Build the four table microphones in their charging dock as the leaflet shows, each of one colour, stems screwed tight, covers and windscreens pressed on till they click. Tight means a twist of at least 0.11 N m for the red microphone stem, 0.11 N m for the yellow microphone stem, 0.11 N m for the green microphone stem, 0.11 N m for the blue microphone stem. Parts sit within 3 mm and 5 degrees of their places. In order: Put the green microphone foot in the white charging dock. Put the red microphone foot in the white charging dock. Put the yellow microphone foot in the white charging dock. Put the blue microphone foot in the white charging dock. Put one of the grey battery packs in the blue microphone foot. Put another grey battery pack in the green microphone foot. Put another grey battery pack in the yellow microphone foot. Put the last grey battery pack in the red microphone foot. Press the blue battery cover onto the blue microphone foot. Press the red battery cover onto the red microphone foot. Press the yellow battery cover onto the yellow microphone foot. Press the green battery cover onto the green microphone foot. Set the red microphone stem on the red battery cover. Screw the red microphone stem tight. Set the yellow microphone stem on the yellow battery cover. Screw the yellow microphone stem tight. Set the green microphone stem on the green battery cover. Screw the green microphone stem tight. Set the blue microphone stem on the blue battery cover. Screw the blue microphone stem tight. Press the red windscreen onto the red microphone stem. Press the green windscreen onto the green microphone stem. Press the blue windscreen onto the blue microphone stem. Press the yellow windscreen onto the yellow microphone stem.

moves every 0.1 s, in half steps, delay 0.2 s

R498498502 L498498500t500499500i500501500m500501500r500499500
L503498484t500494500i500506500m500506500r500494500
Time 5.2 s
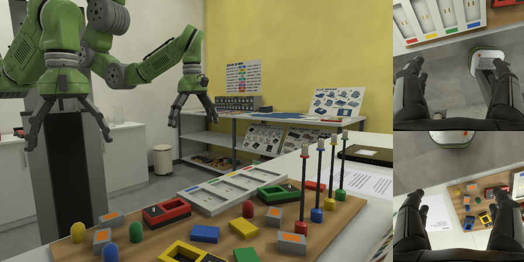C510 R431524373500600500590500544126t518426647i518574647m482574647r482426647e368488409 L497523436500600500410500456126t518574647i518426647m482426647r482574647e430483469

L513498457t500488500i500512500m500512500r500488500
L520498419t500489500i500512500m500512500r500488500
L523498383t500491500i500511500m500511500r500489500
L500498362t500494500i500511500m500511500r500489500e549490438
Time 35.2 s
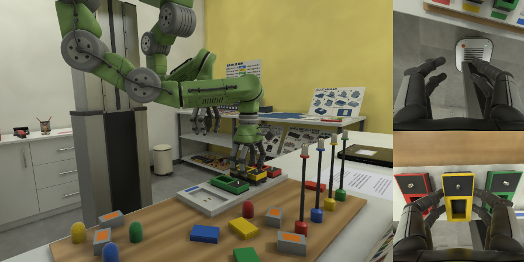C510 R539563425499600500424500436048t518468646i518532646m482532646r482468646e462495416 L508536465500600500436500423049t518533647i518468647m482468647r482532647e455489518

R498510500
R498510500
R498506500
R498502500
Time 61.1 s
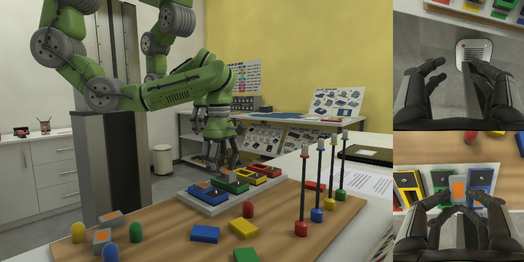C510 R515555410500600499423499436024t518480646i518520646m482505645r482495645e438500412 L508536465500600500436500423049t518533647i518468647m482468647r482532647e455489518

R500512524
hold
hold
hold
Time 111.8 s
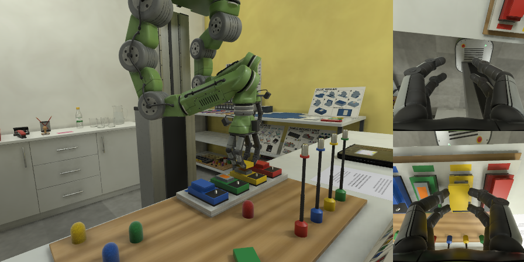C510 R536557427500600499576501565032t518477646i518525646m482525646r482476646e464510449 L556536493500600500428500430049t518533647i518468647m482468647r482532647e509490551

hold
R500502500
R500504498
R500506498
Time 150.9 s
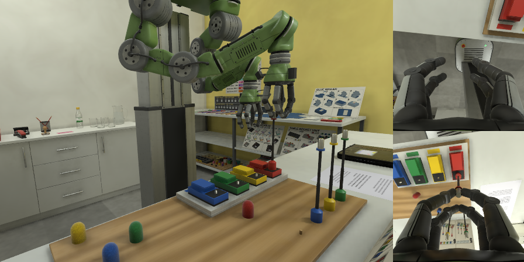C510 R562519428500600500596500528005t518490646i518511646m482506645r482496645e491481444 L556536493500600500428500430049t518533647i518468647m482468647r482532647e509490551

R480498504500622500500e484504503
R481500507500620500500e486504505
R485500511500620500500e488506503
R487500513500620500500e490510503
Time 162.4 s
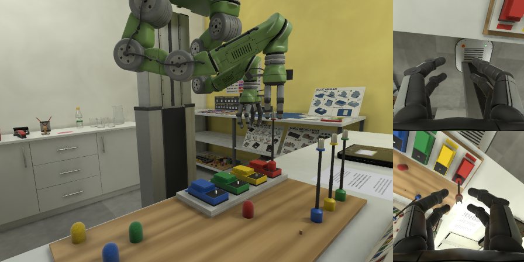C510 R560519432500600500510500599035t518474646i518526646m482526646r482474646e488479445 L556536493500600500428500430049t518533647i518468647m482468647r482532647e509490551

R495500492500380500500e498502498
R497500490500380500500e500498498
R501500490500378500500e502496498
R505500490498378498500e506498496
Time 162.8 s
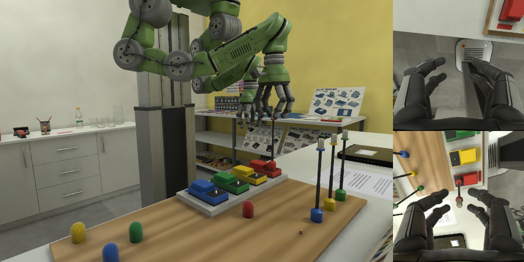C510 R559519431500600501431499573035t518474646i518526646m482526646r482474646e487479445 L556536493500600500428500430049t518533647i518468647m482468647r482532647e509490551

R509500491498378498500e508498497
R513498493500378500500e514496497
R514498495502378500500e518494495
R518502497508378505500e529488492
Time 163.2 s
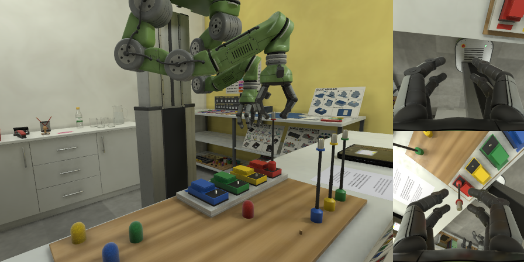C510 R562519429499600501401499484035t518474646i518526646m482526646r482474646e489478444 L556536493500600500428500430049t518533647i518468647m482468647r482532647e509490551

R520504502515382509500
R522504506517394515500
R517504507517408517500
R511502509513430519500
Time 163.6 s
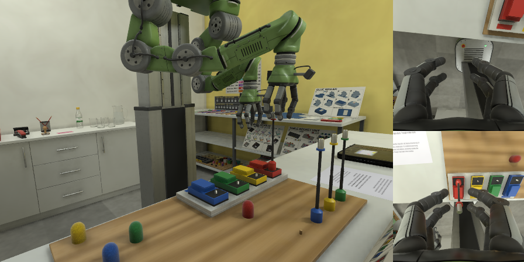C510 R566520429488599507443499418035t518474646i518526646m482526646r482474646e498472442 L556536493500600500428500430049t518533647i518468647m482468647r482532647e509489551

R505506508511454519500
R502520506505476512500
R498538502e510528499 Le500498500
R496564500e498544500
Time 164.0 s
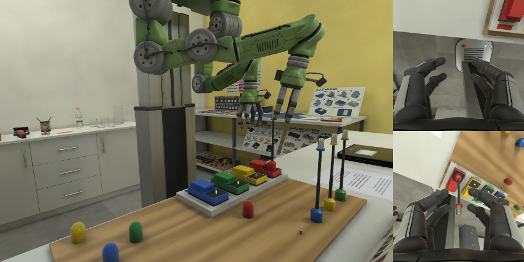C510 R567523431475596508470500405035t518474646i518526646m482526646r482474646e507464441 L556536493500600500428500430049t518533647i518468647m482468647r482532647e509489551

R496584500e496550500 Le500500500
R498594500
R498598500
R496594502
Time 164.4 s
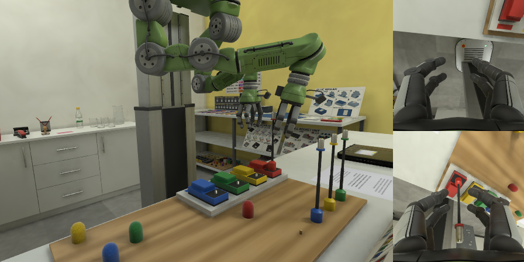C510 R567540431474596508470500405035t518474646i518526646m482526646r482474646e507474441 L556536493500600500428500430049t518533647i518468647m482468647r482532647e509489551

R494586502
R494568502
R492548501
R492532501
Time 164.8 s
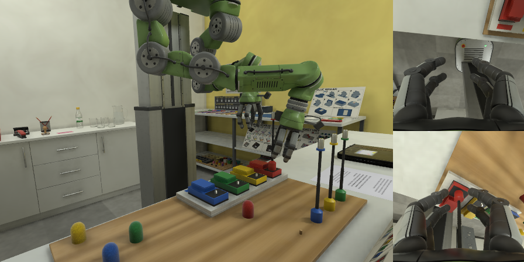C510 R566555431474596508470500405035t518474646i518526646m482526646r482474646e507483441 L556536493500600500428500430049t518533647i518468647m482468647r482532647e509489551

R494520502
hold
hold
hold
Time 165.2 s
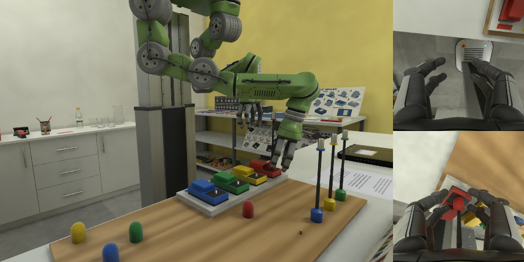C510 R565560431475596508470500405035t518474646i518526646m482526646r482474646e507486441 L556536493500600500428500430049t518533647i518468647m482468647r482532647e509489551

R498498500500502500500t501504500i500495500m500496500r500505500
hold
Rt500504500m500496500
Rt500504500i500495500m500496500r500505500
Rt500504500i500495500m500496500r500505500
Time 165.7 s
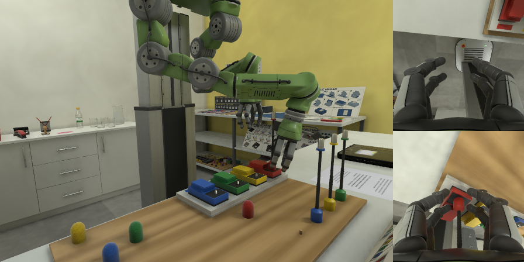C510 R565560431475596508469500405028t519478646i518522646m482523646r482478646e506486441 L556536493500600500428500430049t518533647i518468647m482468647r482532647e509489551

Rt500504500m500496500r500505500
Rt500504500i500495500m500496500r500501500
Rt500504500i500495500m500501500r500500499
Rt500504501r500499500
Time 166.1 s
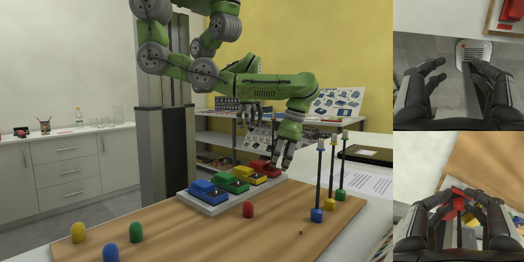C510 R565560431475596508469500405019t519482646i518517646m482520646r482481647e506486441 L556536493500600500428500430049t518533647i518468647m482468647r482532647e509489551

Rt500504501i500495500
Rt500504500i500495500
Rt500506500i500495500
Rt500506500i500495500
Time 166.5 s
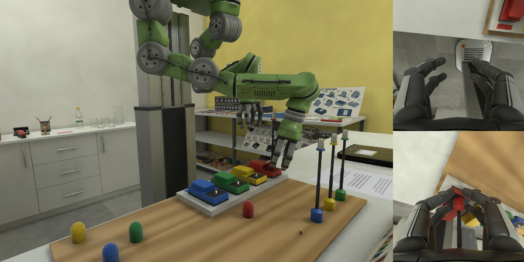C510 R565560431475596508469500405009t519487647i518512647m482521646r482480647e506486441 L556536493500600500428500430049t518533647i518468647m482468647r482532647e509489551

Rt500505500i500495500
Rt500501499i500498499m500498499r500503499
Rt500507496i500490495m500488497r500513496
Rt500503500i500497500m500498501r500503500
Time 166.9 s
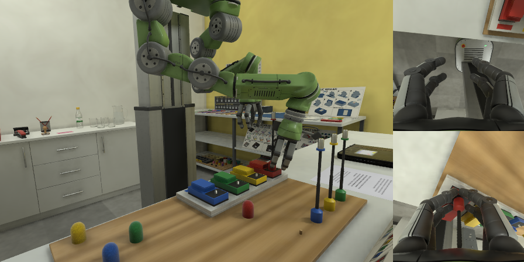C510 R565560431475596508469500405000t519493647i518507647m482520646r482481647e506486441 L556536493500600500428500430049t518533647i518468647m482468647r482532647e509489551

R498498500500504500500t500504499i500494498m500495499r500506498
R498498498500522500500t500512494i500482491m500482493r500519492
R496500494500540500500t500521487i500470480m500470484r500531483
R495498492500550498500t500522486i500467478m500467482r500534482
R493498491500552498500i500468478r500533482
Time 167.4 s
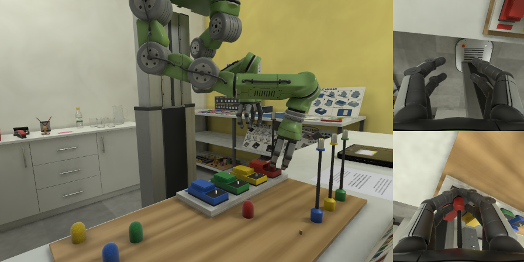C510 R565560431476596510459499409000t519495646i518506646m482519646r482483646e506487440 L556536493500600500428500430049t518533647i518468647m482468647r482532647e509489551

R493498491500552500500
R491498491500550500500
R492496493500542500500
R492496495500532500500
